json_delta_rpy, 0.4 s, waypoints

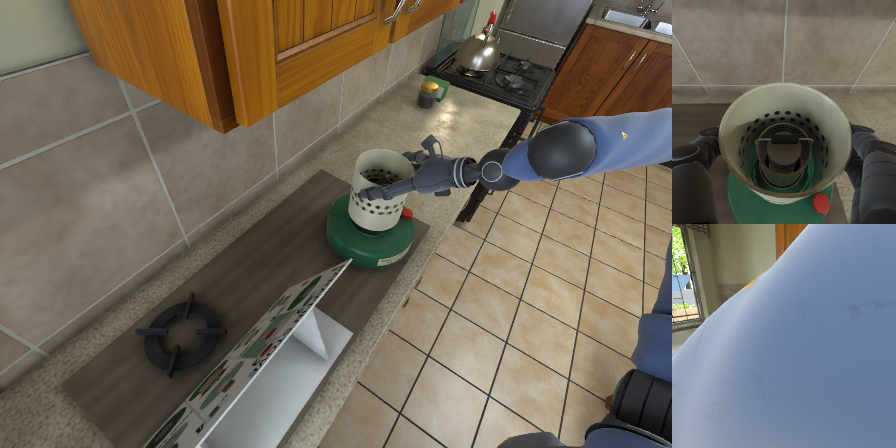R 725 -232 235, 80 14 -58, 17 -99 0, 134, tips 0 -77 178, 15 79 179, -15 79 179. Camera 371 279 739, 46 -47 -75, -64 -76 8

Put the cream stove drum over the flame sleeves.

{"arm": {"position": {"x": -0.9, "y": -0.4, "z": -32.3}, "rotation": {"roll": 0.0, "pitch": -0.1, "yaw": 0.2}, "grip": 0.78, "thumb": {"thumb_x": 0.0, "thumb_y": 12.5, "thumb_z": 2.0}, "index": {"index_x": 0.0, "index_y": -8.6, "index_z": 2.4}, "middle": {"middle_x": 0.0, "middle_y": -8.9, "middle_z": 2.0}}}
